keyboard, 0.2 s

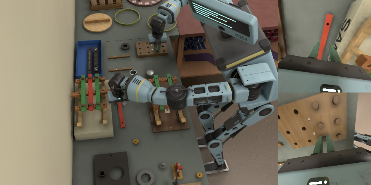R 94 1432 1534, 1 100 0, 99 -1 12, 13. L -127 1400 1048, -1 100 -1, -99 -1 -17, 33. Base. Camera 1459, -1 77 64, 100 2 0

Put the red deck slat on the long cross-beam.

R> x13 L> d1 f8
